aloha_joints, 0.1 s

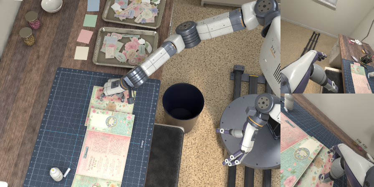R joints 64 18 -53 58 22 -71 55, 774 -194 53, 8 0 -100, 93 -37 8, 53, tips 14 1 124, 15 96 125, 6 44 74, -10 40 66, -21 39 59. L joints -26 131 46 142 -106 84 9, 468 240 306, 74 -26 -62, -13 -96 25, 96, tips 15 12 123, 21 -106 124, 4 -106 125, -13 -107 122, -28 -104 102. Torso joints 588. Camera 856 607 1676, -12 -43 -89, -95 32 -3
[-0.452, 2.293, 0.808, 2.475, -1.850, 1.464, 0.153, 1.00, 0.015, 0.012, 0.123, 0.021, -0.106, 0.124, 0.004, -0.106, 0.125, -0.013, -0.107, 0.122, -0.028, -0.104, 0.102, 1.113, 0.310, -0.928, 1.017, 0.385, -1.243, 0.958, 0.56, 0.014, 0.001, 0.124, 0.015, 0.096, 0.125, 0.006, 0.044, 0.074, -0.010, 0.040, 0.066, -0.021, 0.039, 0.059, 0.588]

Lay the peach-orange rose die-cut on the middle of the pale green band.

[-0.453, 2.292, 0.806, 2.475, -1.852, 1.464, 0.154, 1.00, 0.015, 0.012, 0.123, 0.021, -0.106, 0.124, 0.004, -0.106, 0.125, -0.013, -0.107, 0.122, -0.028, -0.104, 0.102, 1.052, 0.442, -0.924, 1.356, 0.323, -1.332, 1.089, 0.57, 0.016, -0.001, 0.125, 0.015, 0.095, 0.125, 0.006, 0.044, 0.074, -0.010, 0.040, 0.065, -0.021, 0.039, 0.060, 0.589]
